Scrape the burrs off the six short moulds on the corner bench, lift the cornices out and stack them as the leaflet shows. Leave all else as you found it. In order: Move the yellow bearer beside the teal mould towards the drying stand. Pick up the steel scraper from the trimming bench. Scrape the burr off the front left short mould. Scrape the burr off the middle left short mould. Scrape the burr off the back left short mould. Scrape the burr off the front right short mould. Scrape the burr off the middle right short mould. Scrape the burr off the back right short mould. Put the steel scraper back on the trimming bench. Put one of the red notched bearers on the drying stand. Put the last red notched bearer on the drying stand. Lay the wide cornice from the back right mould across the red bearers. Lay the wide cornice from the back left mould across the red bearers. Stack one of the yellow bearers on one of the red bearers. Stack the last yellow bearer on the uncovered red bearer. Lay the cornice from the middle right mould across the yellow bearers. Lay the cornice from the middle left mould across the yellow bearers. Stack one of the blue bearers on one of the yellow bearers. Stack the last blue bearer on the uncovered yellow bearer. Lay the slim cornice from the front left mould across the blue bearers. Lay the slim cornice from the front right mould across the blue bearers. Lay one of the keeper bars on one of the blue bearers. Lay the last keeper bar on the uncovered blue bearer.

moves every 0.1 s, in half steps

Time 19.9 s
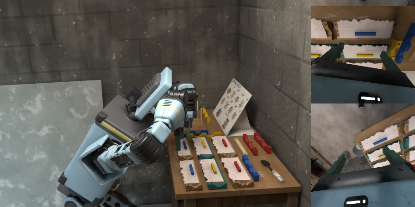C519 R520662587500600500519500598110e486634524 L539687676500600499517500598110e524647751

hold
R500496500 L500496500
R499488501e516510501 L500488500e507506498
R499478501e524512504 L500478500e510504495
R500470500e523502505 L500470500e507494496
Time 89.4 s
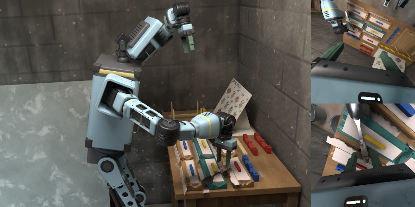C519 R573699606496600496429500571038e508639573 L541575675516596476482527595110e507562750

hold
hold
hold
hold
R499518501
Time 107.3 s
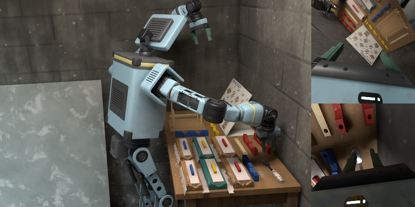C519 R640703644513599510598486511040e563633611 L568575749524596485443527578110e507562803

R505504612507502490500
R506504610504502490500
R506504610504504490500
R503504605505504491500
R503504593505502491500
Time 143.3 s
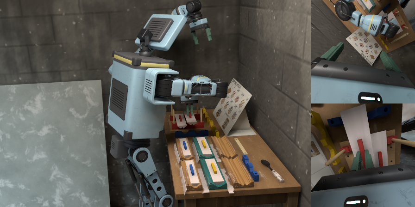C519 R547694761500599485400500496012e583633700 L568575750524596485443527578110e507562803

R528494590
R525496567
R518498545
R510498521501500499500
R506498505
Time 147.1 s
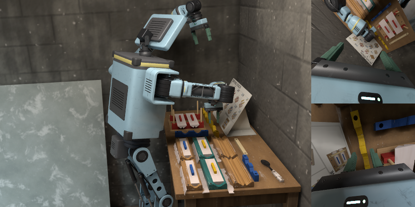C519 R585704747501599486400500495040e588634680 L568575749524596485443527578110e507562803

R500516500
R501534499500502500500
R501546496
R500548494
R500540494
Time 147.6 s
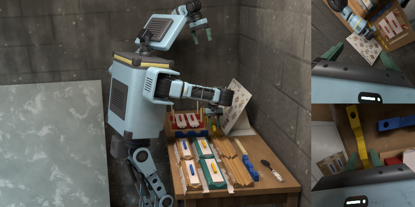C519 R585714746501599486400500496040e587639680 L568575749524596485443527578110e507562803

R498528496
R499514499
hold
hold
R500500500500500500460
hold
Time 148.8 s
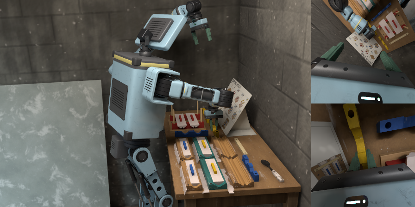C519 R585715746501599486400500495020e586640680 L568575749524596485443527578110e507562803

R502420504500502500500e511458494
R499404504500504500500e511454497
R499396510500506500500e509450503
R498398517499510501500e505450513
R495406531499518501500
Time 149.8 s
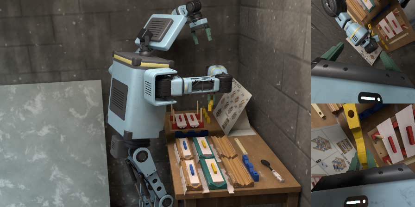C519 R582677761496599486404500529020e587622692 L568575750524596485443527578110e507562803

R473490540500536500500
R468490536501536499500
R466492534501536499500e489492529
R463492531500534500500
R461490529500534500500
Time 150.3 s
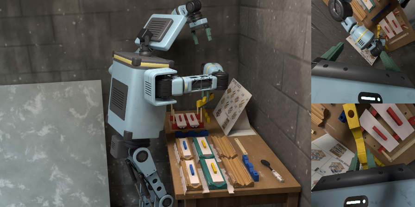C519 R573674771492599489420500559020e584621701 L568575749524596485443527578110e506562803

R460490528500536500500
R458490527500536500500
R457492525500536500500
R457492522500536500500
R455490521501534499500
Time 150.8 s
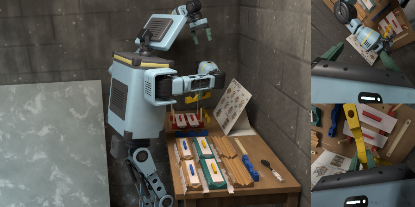C519 R562672779488599492444501583020e581621708 L568575749524596485443527578110e507562803

R454490523501536499500
R454492523501536501500
R454494523501536501500e489492520
R454496523500536500500
R454498523500536500500
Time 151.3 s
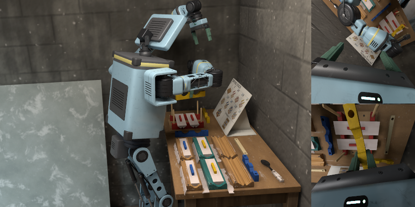C519 R549670785487599497476500597020e578620714 L568575749524596485443527578110e507562803

R455504521500534500500
R466512515500526500500
R478516509500516500500
R490512505
hold
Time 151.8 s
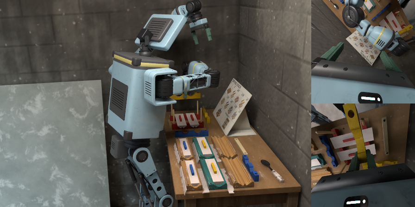C519 R541672789486599499496500600020e575622718 L568575749524596485443527578110e507562803

hold
hold
R500510511500502500500
R499522524
R498528523
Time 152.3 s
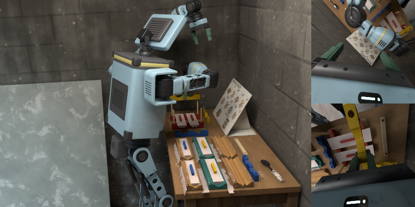C519 R541676792486599499497500600020e573623720 L568575749524596485443527578110e507562803

R499530513
R502528504
R501524501
R500514500
hold
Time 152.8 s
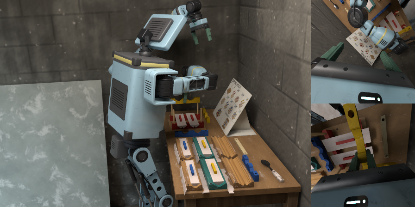C519 R541682793486599499497500600020e572627721 L568575749524596485443527578110e507562803

hold
hold
R500518500
R500540500
R500560500
R501570501e496532499
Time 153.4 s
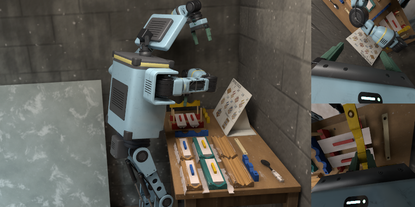C519 R541689793486599499497500600020e571631721 L568575749524596485443527578110e507562803

R501566501501500501500e494530500
R501554501e493526499
R500538500501500499500
R500526500500500500512
R500514500500500500500
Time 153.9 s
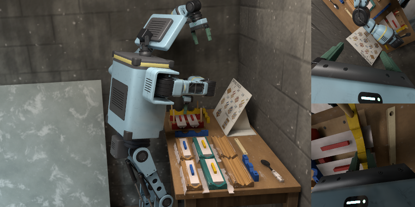C519 R541703793486599500497500600022e570637721 L568575749524596485443527578110e507562803

hold
hold
hold
hold
hold
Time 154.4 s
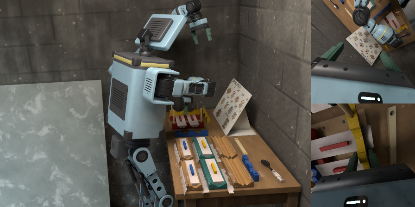C519 R541703793486599500497500600032e570638721 L568575749524596485443527578110e507562803

R501476501
R502448504500502500508
R503422508500506500500
R505412515497512500500
R511430529497522500500
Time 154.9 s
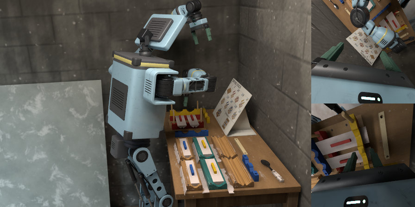C519 R542686796486599500504500600040e571630722 L568575749524596485443527578110e506562803

R514460541496530502500e480470530
R518488542494534500500
R522502538494534500500
R523510530496534502500
R526512525497536500500
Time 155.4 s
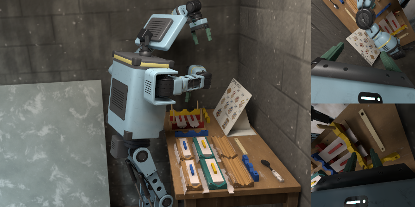C519 R548684806485599500535505593040e565627729 L568575750524596485443527578110e507562803

R529512519497536500500
R529510513497536500500
R531512510497536503500
R531512508497534503500
R533512506496534502500
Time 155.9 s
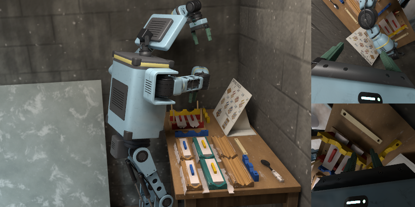C519 R557687809483599502564509576040e562629731 L568575749524596485443527578110e507562803

R533510503497536500500
R534510502497536503500
R537510499497536503500
R535512498497534503500
R534512496499534504500
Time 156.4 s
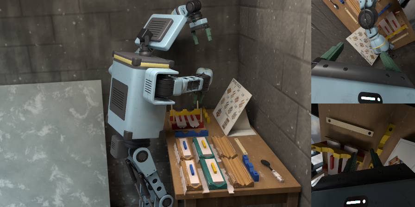C519 R566690809481598505585514550040e562630731 L568575749524596485443527578110e507562803

R534512496499536504500e511502491
R538514495497536503500e510500493
R537518496497536503500e505506494
R535524498500536503500e503512494
R534536496500532503500e497518497
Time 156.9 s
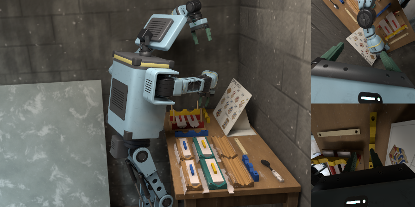C519 R576695808480597511597517518040e564632729 L568574749525596485443527578110e507562803

R531544496500530503500
R518546498500520503500
R510534501500508500500
R503518500500502500500
R500506500
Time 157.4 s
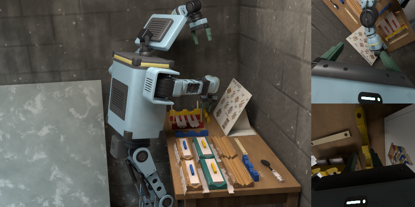C519 R580704807480597513598519506040e561637730 L568575750524596485443527578110e507562803

hold
hold
R500476500
R500452500
R503448500
R500462500
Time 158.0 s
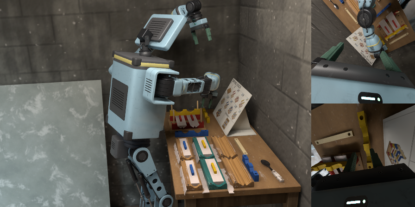C519 R580696807480597513598519506040e564634728 L568575749525596485443527578110e507562803

R500480500
R500492500
hold
hold
B500500499
B500505493
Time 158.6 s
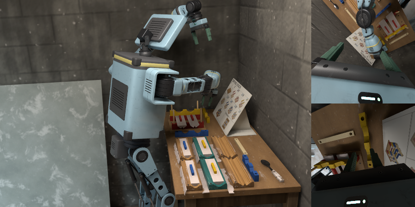C519 R580694807480597513598519506040e565632728 L568575749524596485443527578110e507562803

B499513482
B499521470
B499526463
B499528461
B499526463
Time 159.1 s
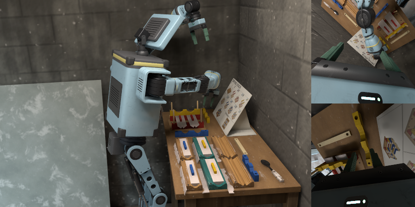C519 R583694805482597515598519495040e560632727 L565575749523596482452527584110e510562808

B499520471
B499512482
hold
hold
hold
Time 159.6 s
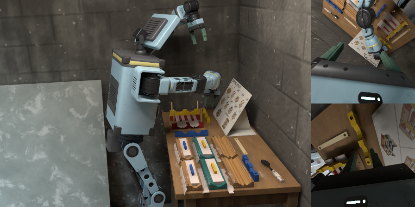C519 R584694803483597516598519490040e557632727 L563575748522596481457527586110e512562811

hold
hold
hold
hold
hold
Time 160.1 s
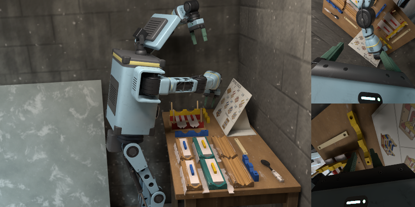C519 R585694803483597516598519490040e557632727 L564575748522596481457527586110e512562811

R495510506500494494500
R488520516500488486500
R484532520500484483500
R485536519500484483500
R490534513500488489500
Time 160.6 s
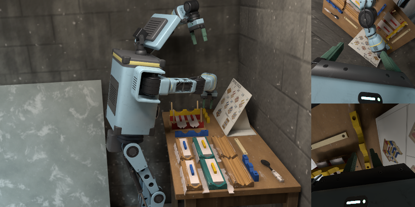C519 R582700806492599514600508500040e554635729 L563575748521596481457527586110e512562811

R497526506500494494500
R500514500
hold
R500500500
hold
R500504500
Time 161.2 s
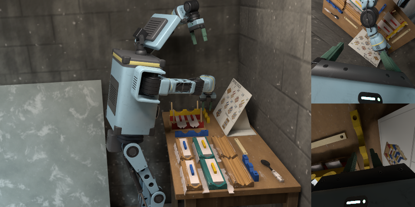C519 R581703807494599514600505503040e553636730 L563575748522596481457527586110e512562811

R497522503
R497542506
R497544506
R499528504
hold
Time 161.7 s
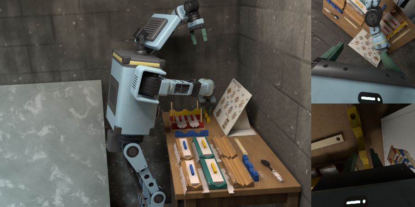C519 R581712808494599514600506503040e548640734 L564575748521596481457527586110e512562811

hold
hold
hold
hold
R500496500
R501480496
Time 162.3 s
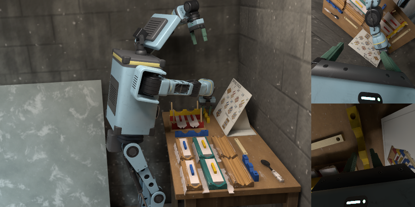C519 R581711808494599514600505503040e549640734 L564575748521596481457527586110e512562811

R503464494
R503462494
R501470496500500500500
R503482497
hold
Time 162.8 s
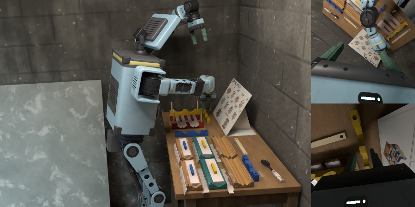C519 R581703807495599514600505503040e553637730 L564575748522596481457527586110e512562811

hold
hold
R497522503
R496544507
R495546509
R499528504
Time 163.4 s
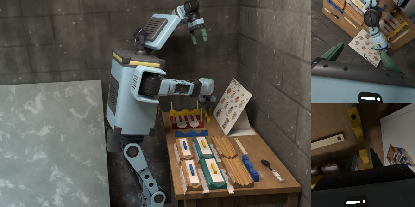C519 R581710808494599514600505503040e549640734 L564575748521596481457527586110e512562811

hold
R500502500
hold
hold
hold
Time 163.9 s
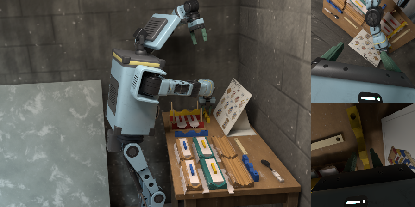C519 R581712808494599514600505503040e548641734 L564575748522596481457527586110e512562811

R501496499
R503480497
R503464494e524478484
R503462494e524474484
R501470496
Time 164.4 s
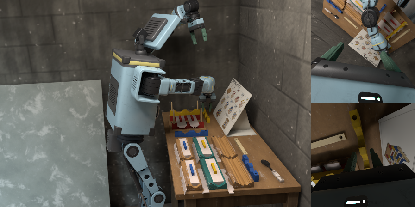C519 R581705807495599514600505503040e552637731 L564575748522596481457527586110e512562811

R500484497
hold
hold
hold
R500522503
R497544506
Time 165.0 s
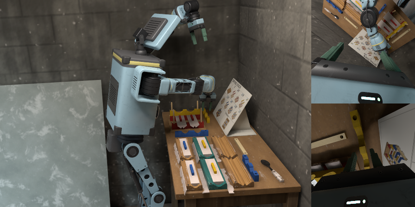C519 R581705807494599514600505503040e552637731 L563575748522596481457527586110e512562811

R496546507
R499526504
hold
hold
hold
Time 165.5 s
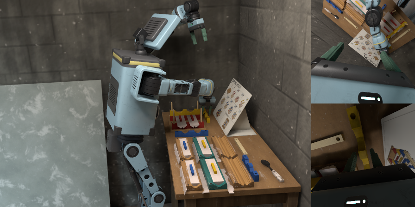C519 R581711808494599514600505503040e549640734 L563575748522596481457527586110e512562811

hold
hold
R500498500
R503482497
R504466496499500499500
R503462494
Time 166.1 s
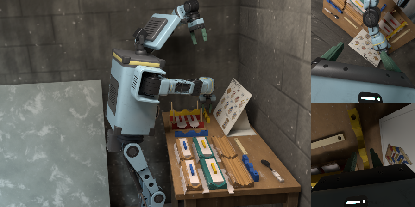C519 R581707808495599513600505503040e551638733 L564575748522596481457527586110e512562811

R501470496
R503484497
hold
hold
hold
R497520503
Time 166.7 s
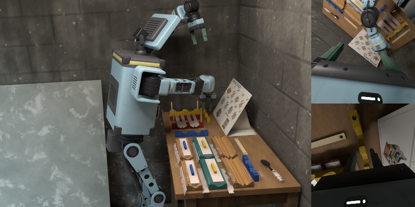C519 R581704807495599513600505503040e553637731 L564575748521596481457527586110e512562811

R495542506
R495546506
R499528504
hold
hold
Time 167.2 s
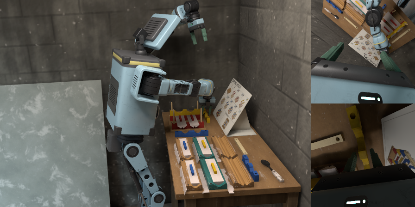C519 R581712808495599513600505503040e548640735 L564575748522596481457527586110e512562811

hold
R500500500501500501500
hold
R500500500500500500500
hold
R500496500
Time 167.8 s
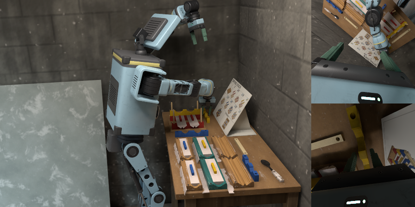C519 R581712808495599514600505503040e548640734 L564575748521596481457527586110e512562811

R501482499
R504466496
R504462493
R503470494501500501500
R501482499
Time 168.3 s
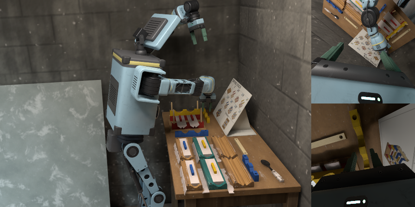C519 R581704807495599514600505503040e553637730 L564575748522596481457527586110e512562811

R500494500
hold
hold
R499520501506500500500e505506491
R496538504510500501500
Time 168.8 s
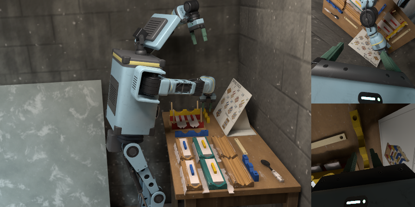C519 R581706807494598517600505503040e553638730 L563575748522596481457527586110e512562811

R497542506507500501500
R499534507
R497518506
R499506501
hold
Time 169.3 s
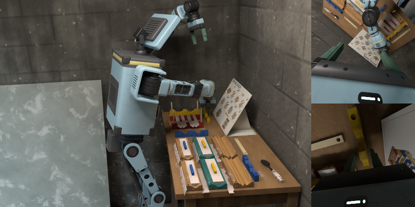C519 R581712808494598519600505503040e551641731 L563575748522596481457527586110e512562811

R501500499500500500460
R500500500
hold
hold
hold
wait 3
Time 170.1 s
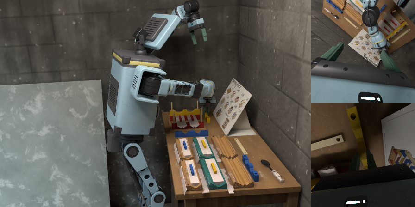C519 R581712808494598519600505503020e551641730 L564575748521596481457527586110e512562811

R500474500
R500444497
R501416493501498499500
R498402487500494500500e536450471
R495394482500488500500e535442469
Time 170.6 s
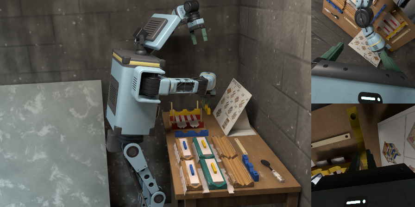C519 R580693807494598519600505506020e558634725 L564575748522596481457527586110e512562811

R492398473499482501500e532446464
R490406461499474501500e531454458
R489416451500468500500e530462451
R487436447500466500500e527470448
R486456445500464500500
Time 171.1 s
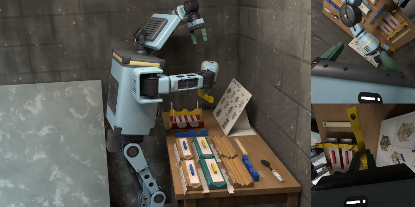C519 R577671795490598517594504533020e566622712 L564575748522596481457527586110e512562811

R486476442500462500500
R487482444500462500500
R486492442499462501500
R483498442500464500500
R480500445500464500500
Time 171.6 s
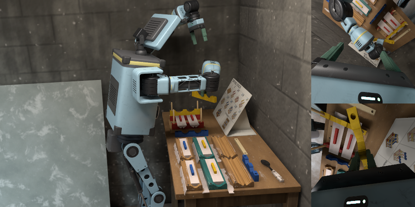C519 R572668779486598513577502563020e571621698 L564575748522596481457527586110e512562811

R477500448500462500500
R475500451500462500500
R470502453500462500500
R466502454500462500500
R465500456500464500500e502498466
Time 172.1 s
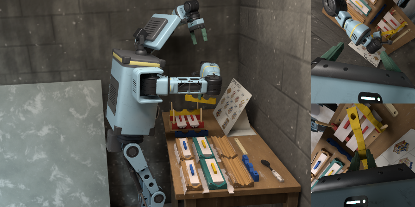C519 R564668766483598508550501587020e572623687 L564575748521596481457527586110e512562811

R462500459501464501500e502496469
R456500462501462501500
R454502462500462500500
R454498465500464500500
R451500467500464500500
